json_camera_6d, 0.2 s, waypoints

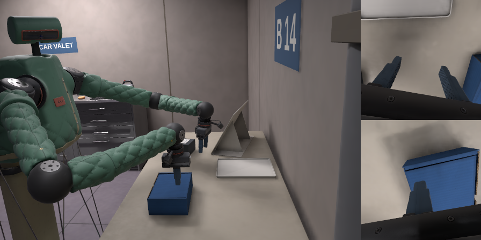R -10 255 1236, 7 96 25, -99 4 13, 0. L 121 148 1596, -3 95 30, -39 26 -88, 70. Base. Camera 1497, -7 -97 -25
{"right": {"position": [-0.010, 0.255, 1.236], "rotation": [-0.114, 0.262, -0.958, -0.991, 0.039, 0.128], "gripper": 0.000}, "left": {"position": [0.121, 0.148, 1.596], "rotation": [0.921, 0.141, -0.362, -0.388, 0.263, -0.883], "gripper": 0.070}, "base": [0.000, 0.000, 0.000]}

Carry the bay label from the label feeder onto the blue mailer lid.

{"right": {"position": [-0.009, 0.253, 1.240], "rotation": [-0.114, 0.258, -0.959, -0.991, 0.039, 0.128], "gripper": 0.000}, "left": {"position": [0.122, 0.148, 1.601], "rotation": [0.921, 0.140, -0.363, -0.388, 0.260, -0.884], "gripper": 0.070}, "base": [0.000, 0.000, 0.000]}
